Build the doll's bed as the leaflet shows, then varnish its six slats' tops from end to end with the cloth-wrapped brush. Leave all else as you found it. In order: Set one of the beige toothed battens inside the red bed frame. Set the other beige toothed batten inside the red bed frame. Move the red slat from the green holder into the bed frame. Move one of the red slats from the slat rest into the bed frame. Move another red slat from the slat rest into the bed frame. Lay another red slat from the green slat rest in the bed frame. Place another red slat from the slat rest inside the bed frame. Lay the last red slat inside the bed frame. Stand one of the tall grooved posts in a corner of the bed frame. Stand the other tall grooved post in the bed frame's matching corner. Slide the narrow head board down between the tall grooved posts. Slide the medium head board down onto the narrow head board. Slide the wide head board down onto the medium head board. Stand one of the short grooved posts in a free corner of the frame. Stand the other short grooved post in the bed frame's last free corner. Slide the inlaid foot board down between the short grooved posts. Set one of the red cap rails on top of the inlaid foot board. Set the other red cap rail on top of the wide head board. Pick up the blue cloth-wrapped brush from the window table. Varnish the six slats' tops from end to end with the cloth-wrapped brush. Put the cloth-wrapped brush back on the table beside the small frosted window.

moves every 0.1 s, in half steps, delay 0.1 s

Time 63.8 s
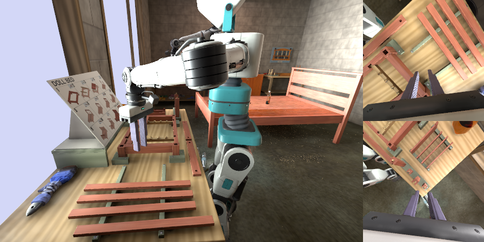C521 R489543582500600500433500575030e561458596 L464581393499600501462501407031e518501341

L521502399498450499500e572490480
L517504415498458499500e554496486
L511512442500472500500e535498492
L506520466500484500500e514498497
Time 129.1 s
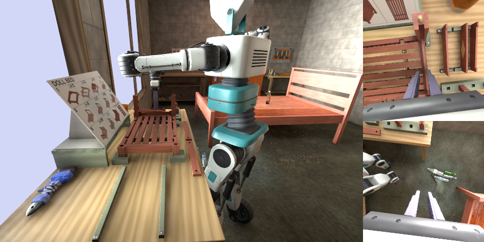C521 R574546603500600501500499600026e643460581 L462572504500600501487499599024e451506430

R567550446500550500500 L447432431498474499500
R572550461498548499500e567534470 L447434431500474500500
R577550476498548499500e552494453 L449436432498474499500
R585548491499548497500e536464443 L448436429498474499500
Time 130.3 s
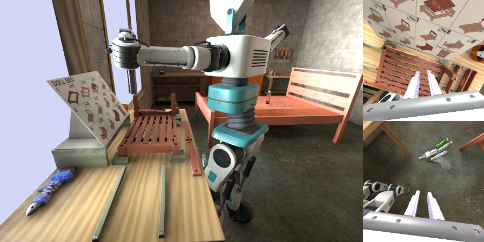C521 R609570593500600500567500574026e664461564 L437543472500600500447500585024e458496402

hold
B498500503
B492500512
L501500498 B483500527
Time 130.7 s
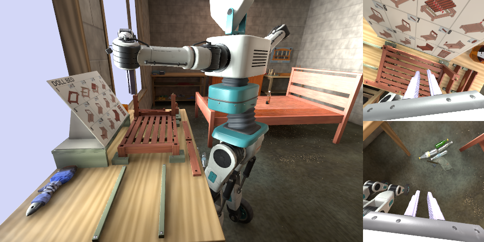C521 R608570593500600500566500575026e664461564 L438543471500600500446500584024e458496402

R501498498 L502500494 B473499543
R499498497 B465498555
L501498496 B460498564
B458497568
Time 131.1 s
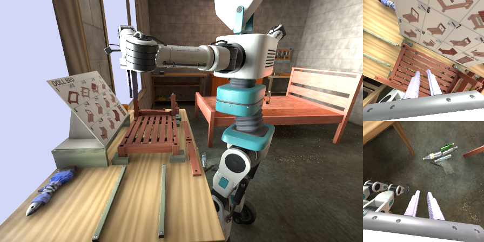C521 R601570589500600500557500582026e660461567 L446543447500600500437500578024e475496381

B458497568
B460498564
B465498556
B473498544
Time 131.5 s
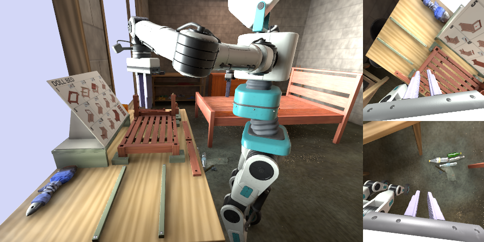C521 R590570578500600500537500593026e653461570 L471543405500600500421500562024e510496350

B482499529
R499502502 L499502504 B492500513
R501500503 L497502503 B500500507
R499500502 L497502503 B506500514
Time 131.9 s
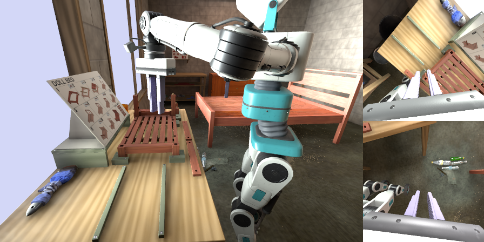C521 R588570574500600500530500595026e650461571 L482543393500600501417500556024e529496338

B510500527
B513501539
R498500499 L499500497 B515501550
L501500498 B518501559
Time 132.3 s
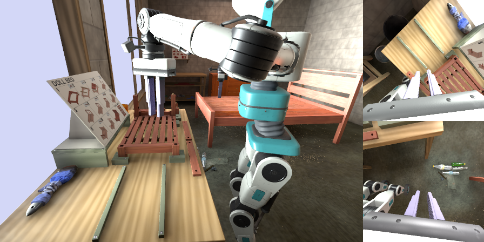C521 R571570573500600500521500598026e637461575 L483543383500600500412500548024e533496334

R498500499 L501500498 B520501567
B522502572
B523502575
L501500498 B524502575
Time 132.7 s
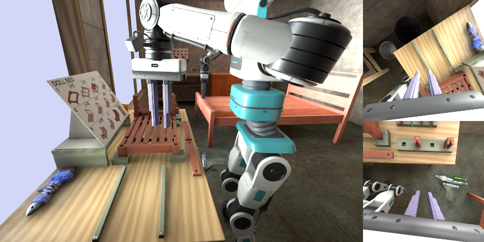C521 R538570564500600500500500600026e603461580 L490543360500600500404500528024e549496323

B524501574
B522501571
B520501567
B518502560
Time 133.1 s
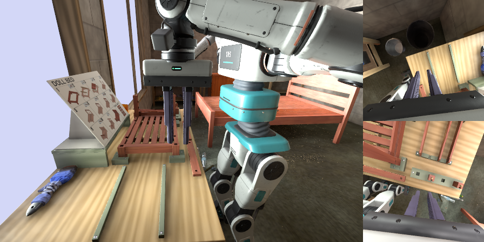C521 R504570547500600500478500598026e564461577 L504543338500600500400500506024e570496314

B516501550
L499500502 B513500539
B509500528
L499500502 B505500517
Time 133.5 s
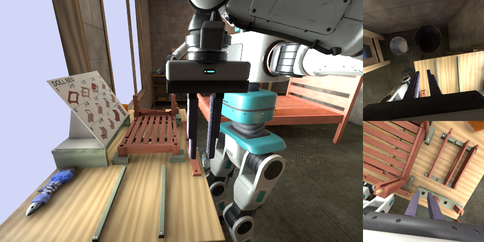C521 R485570533500600500464500593026e538461569 L514543325500600500400500492024e585496311

R504500501 L499500502
hold
hold
hold
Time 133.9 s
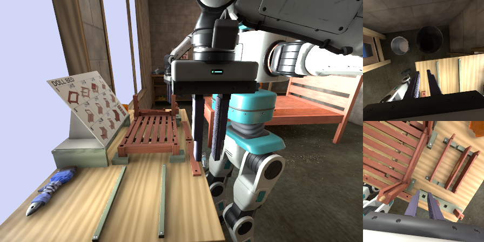C521 R483570531500600500463500593026e533461568 L516543324500600500401500490024e587496311

hold
R485494511500502500500
R467490526500506500500
R444502541500512500500
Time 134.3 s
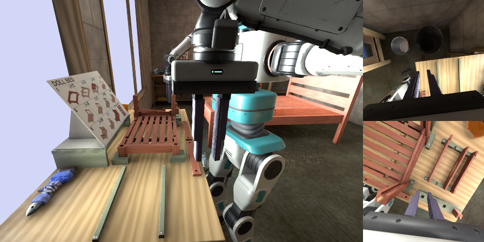C521 R481569532500600500464500593026e533461568 L516543324500600500401500490024e587496311

R426518555500514500500
R413528568500516500500
R404530573502518501500
R400530573502520501500
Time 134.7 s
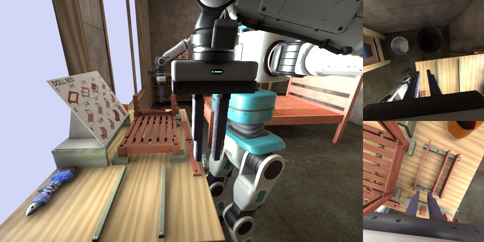C521 R464573545500600499475501597026e527469570 L516543324500600500401500490024e587496311

R402530572502518501500
R411530565501516503500
R427528558501516503500
R450528541502512501500
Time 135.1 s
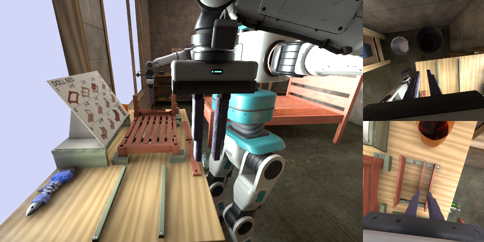C521 R444580560500600499487501599026e517492573 L516543324500600500401500490024e587496311

R473530522504506501500
R486518510
hold
hold
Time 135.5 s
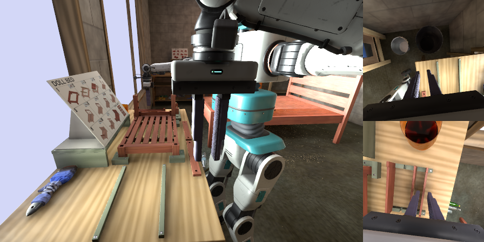C521 R439585564500600500492500600026e514511570 L516543324500600500401500490024e587496311

R498498499
R498498499500500500500
hold
hold
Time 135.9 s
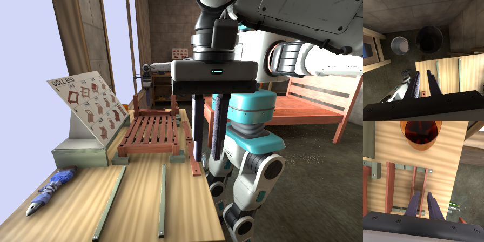C521 R439584564500600500492500600026e514511570 L516543324500600500401500490024e587496311

R500518500
R500534500
R502544501
R500544500
